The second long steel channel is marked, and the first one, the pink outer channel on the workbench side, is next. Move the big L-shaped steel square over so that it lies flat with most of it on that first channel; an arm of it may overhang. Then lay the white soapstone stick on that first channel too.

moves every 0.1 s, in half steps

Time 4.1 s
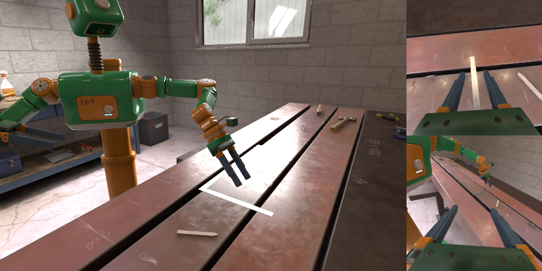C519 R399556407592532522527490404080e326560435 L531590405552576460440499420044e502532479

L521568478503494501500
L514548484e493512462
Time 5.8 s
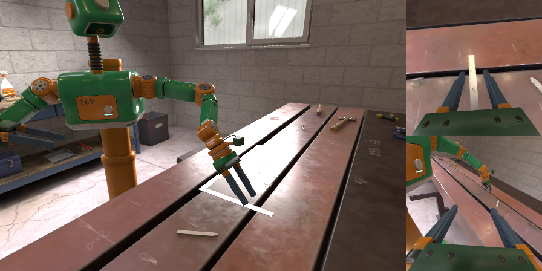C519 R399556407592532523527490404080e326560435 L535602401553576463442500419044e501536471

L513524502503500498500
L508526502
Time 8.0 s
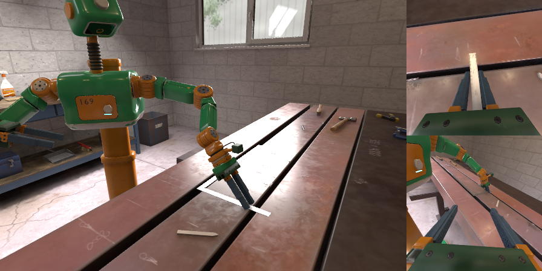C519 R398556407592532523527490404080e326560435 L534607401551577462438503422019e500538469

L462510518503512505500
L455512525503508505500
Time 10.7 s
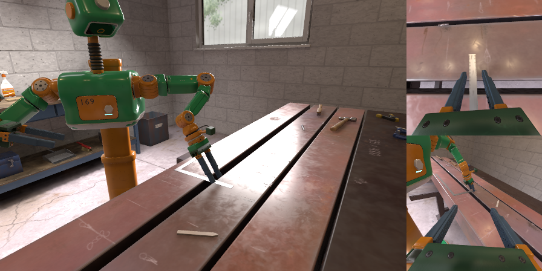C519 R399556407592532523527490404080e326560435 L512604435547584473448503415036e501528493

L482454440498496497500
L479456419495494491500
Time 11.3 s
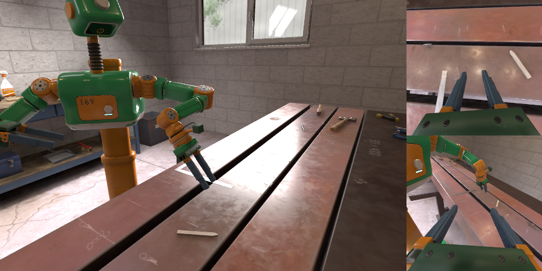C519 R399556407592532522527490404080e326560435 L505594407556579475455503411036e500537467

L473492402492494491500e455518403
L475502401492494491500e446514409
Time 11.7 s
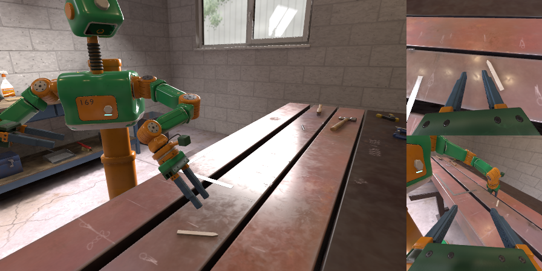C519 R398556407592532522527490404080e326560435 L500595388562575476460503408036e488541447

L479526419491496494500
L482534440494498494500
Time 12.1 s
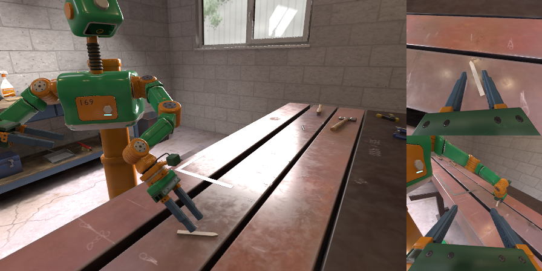C519 R398556407592532523527490404080e326560435 L496601374565572477464503407036e473545436

L499514491496502500500
hold
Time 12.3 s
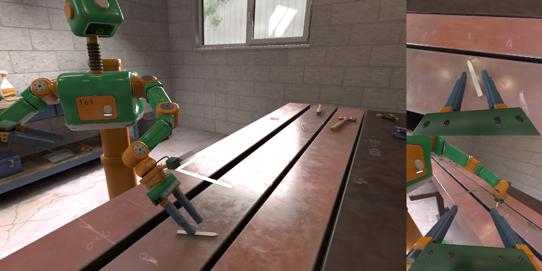C519 R398556407592532523527490404080e326560435 L496602373565572476463502407036e471546436

hold
hold
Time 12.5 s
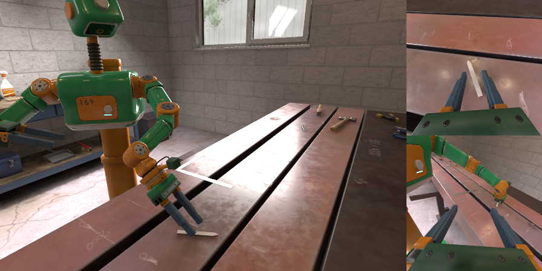C519 R398556407592532523527490404080e326560435 L496603373565572475463501407036e472546436

hold
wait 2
L502502503
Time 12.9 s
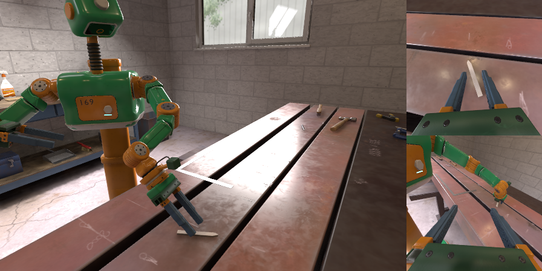C519 R398556407592532523527490404080e326560435 L496603373565572475463501407036e472546436

hold
hold
hold
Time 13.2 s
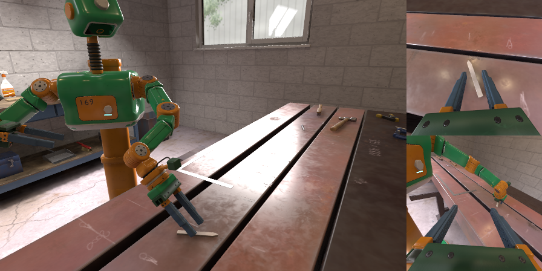C519 R398556407592532523527490404080e326560435 L497603373565572475463501407036e472546436

L505504504
L513512506497500499500
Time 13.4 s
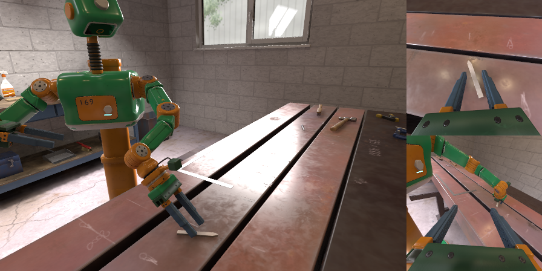C519 R398556407592532523527490404080e326560435 L497604373565572475463501407036e472546436

L515516505496500498500
L508516505
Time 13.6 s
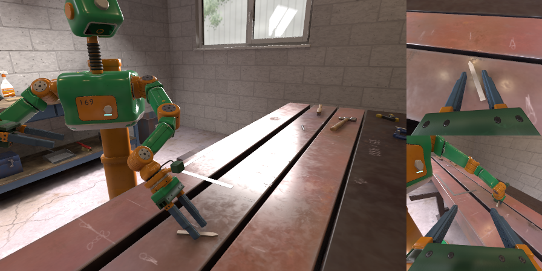C519 R398556407592532523527490404080e326560435 L499605373566571474463500407036e472547437

L502514503
L499510503
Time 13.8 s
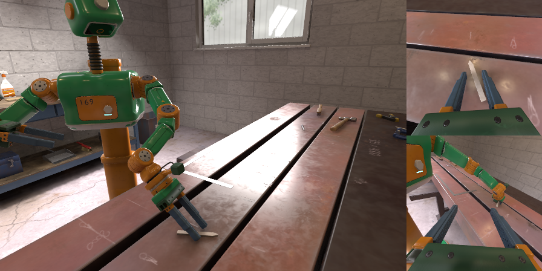C519 R398556407592532523527490404080e326560435 L499606373566570474463500407036e472548437

hold
hold
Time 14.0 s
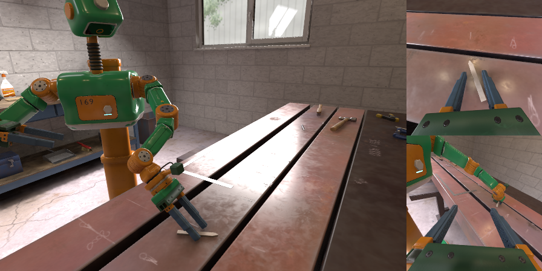C519 R398556407592532523527490404080e326560435 L499606373567570474463501407036e471548436

L499506503
hold
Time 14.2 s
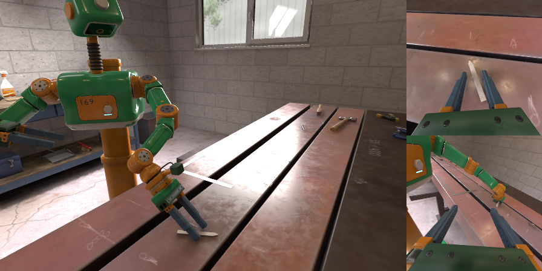C519 R398556407592532523527490404080e326560435 L499606373567570474463501407036e471548436

hold
L499506503499500503471
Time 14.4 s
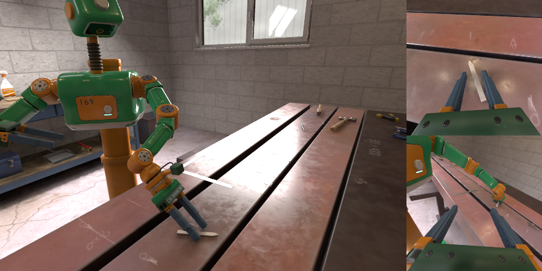C519 R398556407592532523527490404080e326560435 L499606373567570474463501407036e471548436

hold
hold
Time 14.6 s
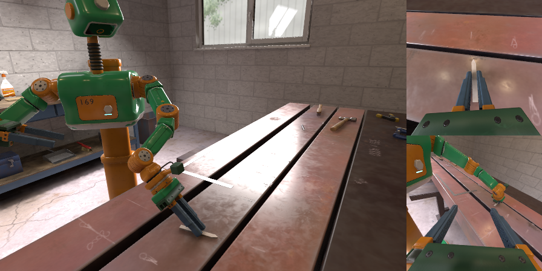C519 R398556408592532523527490404080e326560435 L499606374566570474463501407011e471548437

hold
L501506497
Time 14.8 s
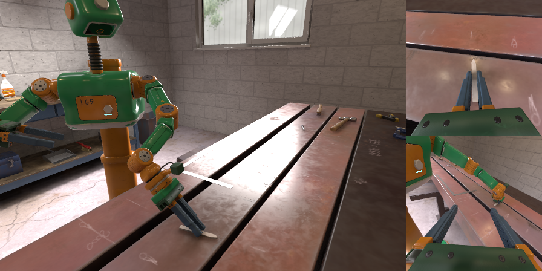C519 R398556407592532523527490404080e326560435 L499606374566570474463501407011e471548436

L502506499499500503496
hold
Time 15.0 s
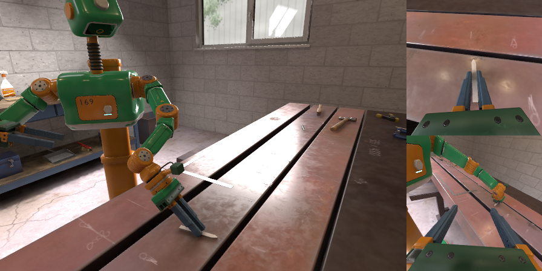C519 R398556407592532523527490404080e326560435 L499606374566570474463500407011e471548436

L500506500498502501504
hold
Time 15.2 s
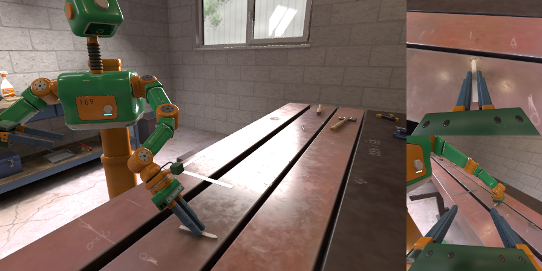C519 R398556407592532523527490404080e326560435 L499606374566570473462500407011e471548437

L502506499499500503500
hold
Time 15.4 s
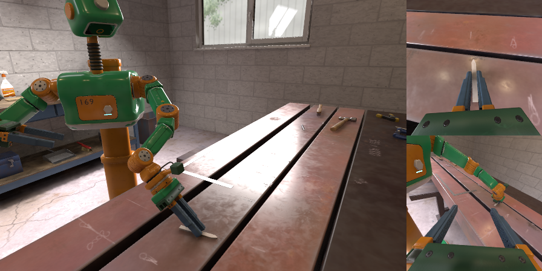C519 R398556407592532523527490404080e326560435 L499606374566570474463500407011e471548437

hold
L503500501500500500500
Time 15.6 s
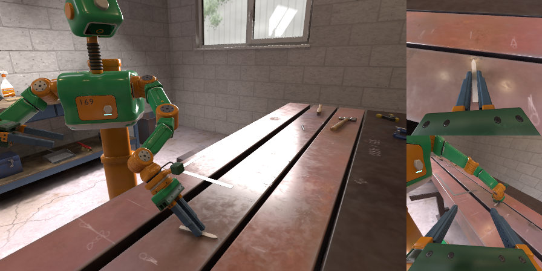C519 R398556407592532523527490404080e326560435 L499606374566570474463500407011e471548436

L498494501
L491484505498502501500
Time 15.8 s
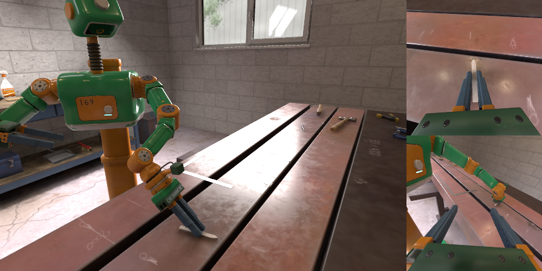C519 R398556407592532523527490404080e326560435 L499606373566570474463500407011e472548437

L470468516498506501500
L448458527500512500500
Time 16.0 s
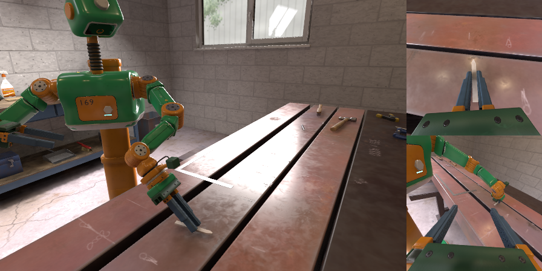C519 R398556407592532523527490404080e326560435 L494602375565570470459499409011e475547438

L430460536502518499500
L415470538503524501500
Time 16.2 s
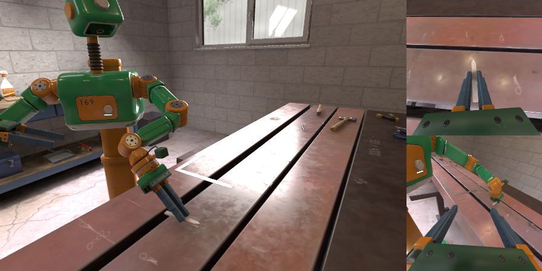C519 R398556407592532523527490404080e326560435 L486598378562570465452499412011e478545440

L406480538503526501500e502484496
L405486540503526501500e493472485
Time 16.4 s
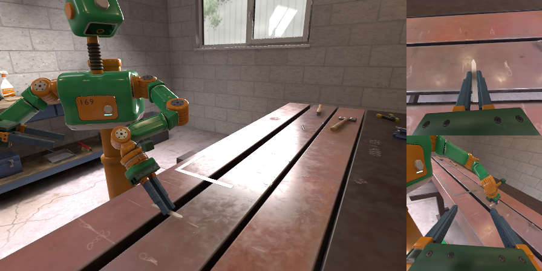C519 R398556407592532523527490404080e326560435 L476596382558570459443499418011e479544440

L404494542503526501500e482470478
L405500544504526500500e469468472
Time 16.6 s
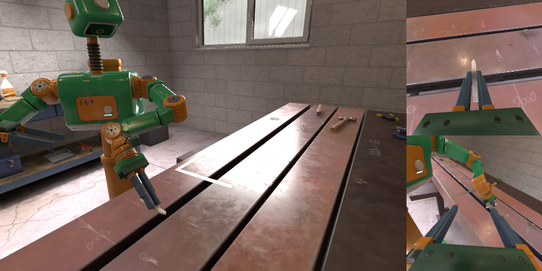C519 R398556407592532523527490404080e326560435 L465596386554570453435499424011e478541438

L405506544504526500500e455474469
L405514544503526501500e449482470
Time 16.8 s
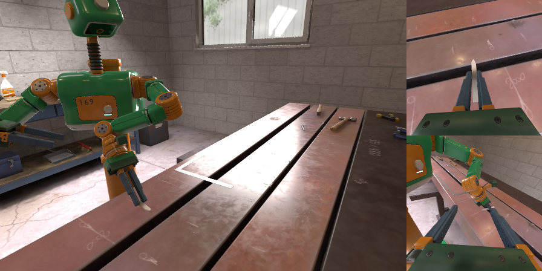C519 R398556407592532523527490404080e326560435 L455596390549570448428499430011e473538434

L412526540503522501500e442500474
L422534534503518501500e441512480
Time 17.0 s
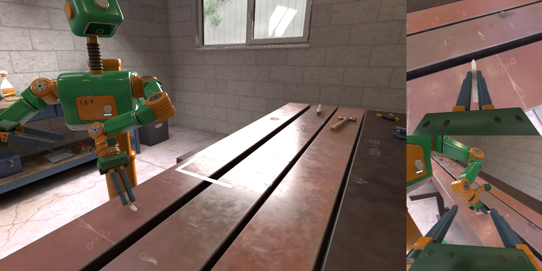C519 R398556407592532523527490404080e326560435 L445599394546570445423500436011e467538432

L449536524e452512487
L475532513501504502500e473508493
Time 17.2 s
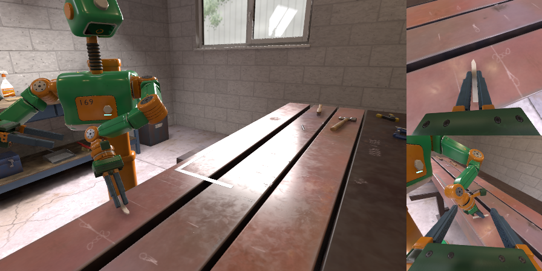C519 R398556407592532523527490404080e326560435 L440603396544570444421500438011e461539430

L493524507
L499514505
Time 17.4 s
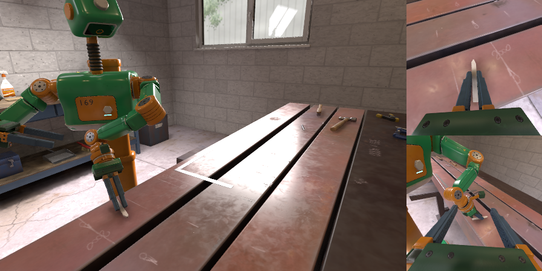C519 R398556407592532523527490404080e326560435 L440605396543570444421500439011e460540430

L499508503
L501506502
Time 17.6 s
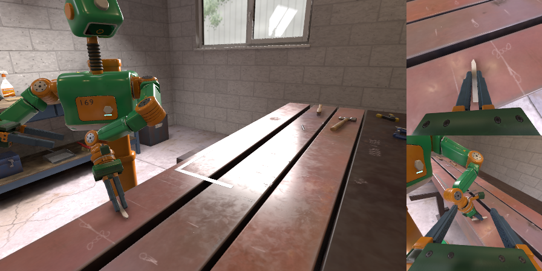C519 R398556407592532523527490404080e326560435 L440606396543570444421500439011e460541430

hold
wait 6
L503500501
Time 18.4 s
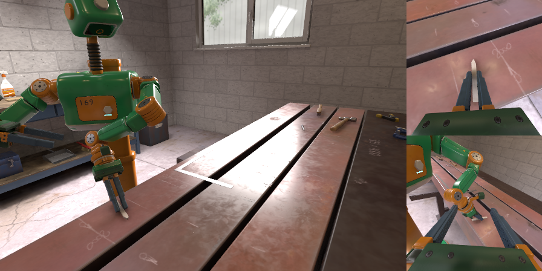C519 R398556407592532523527490404080e326560435 L440606396543570444421500439011e460541430

L503504501
L501508502
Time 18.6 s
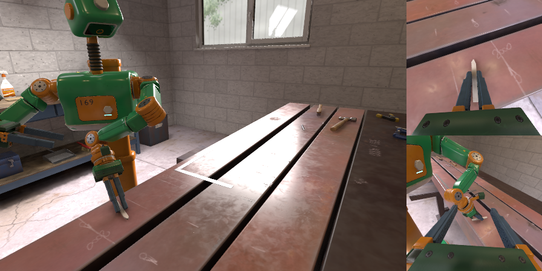C519 R398556407592532523527490404080e326560435 L440606396543570444421500439011e460541430

L501500502
hold
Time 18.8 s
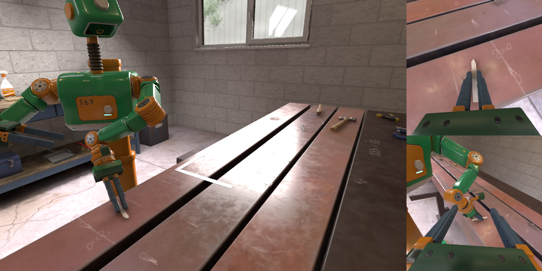C519 R398556407592532523527490404080e326560435 L440606396544570443421500439011e460541430

hold
hold
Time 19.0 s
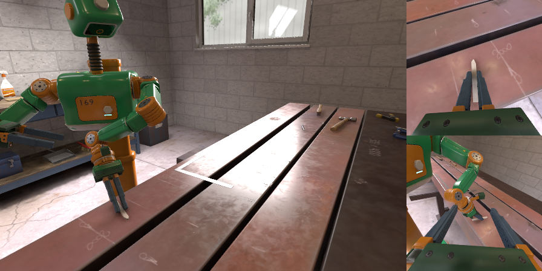C519 R398556407592532523527490404080e326560435 L440606396543570444421500439011e460541430

L500500504
hold
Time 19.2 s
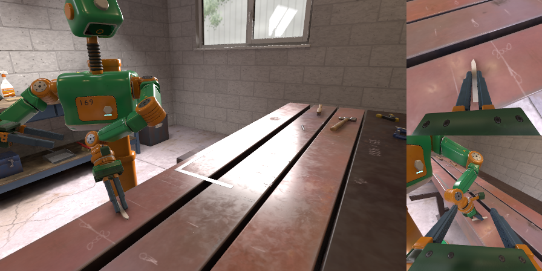C519 R398556407592532523527490404080e326560435 L440606396543570444421500439011e460541430

L502500503500500500529
hold
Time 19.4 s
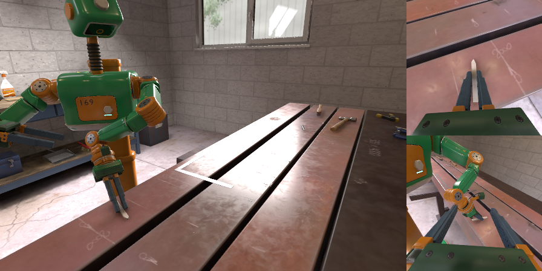C519 R398556407592532523527490404080e326560435 L440606396543570444421500439011e460541430

hold
hold
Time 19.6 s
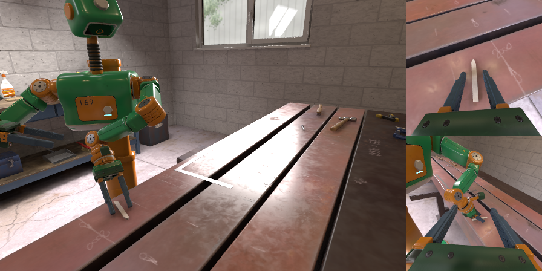C519 R398556407592532523527490404080e326560435 L440606396543570444421500439040e460541430

L501500502
L501494502
L499484503
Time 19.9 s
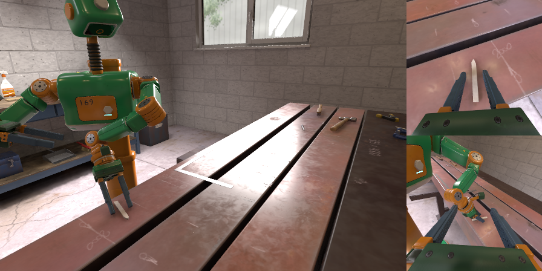C519 R398556407592532523527490404080e326560435 L440606396543570444421500439040e460541430

L499468505
L496452509
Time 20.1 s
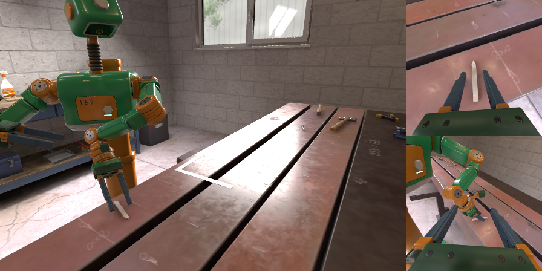C519 R398556407592532523527490404080e326560435 L440603396543571444421500439040e460539430

L492440514e496456493
L487434522e485438491
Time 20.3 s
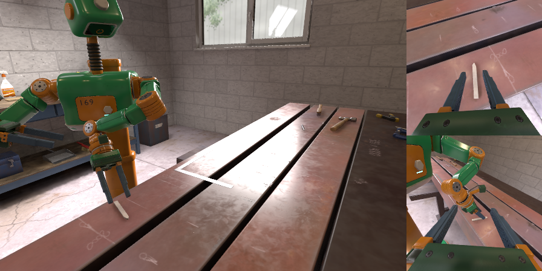C519 R398556407592532523527490404080e326560435 L439596398543571444421499439040e460535429

L483438527e475436494
L483448529e470442497
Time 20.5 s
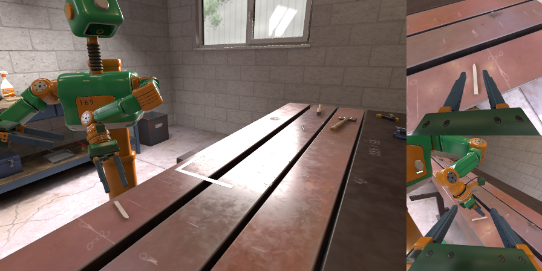C519 R398556407592532523527490404080e326560435 L437590400542571443421499439040e458528428

L487464524e474454500
L492478517e482470502
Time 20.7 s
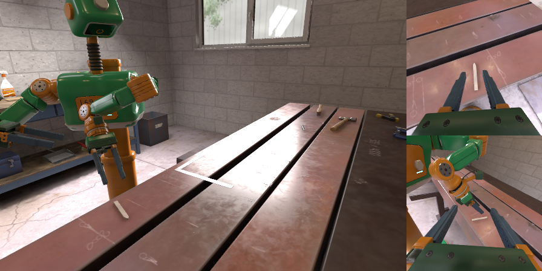C519 R398556407592532523527490404080e326560435 L435585403543571443421499439040e455522428

L497490511
hold
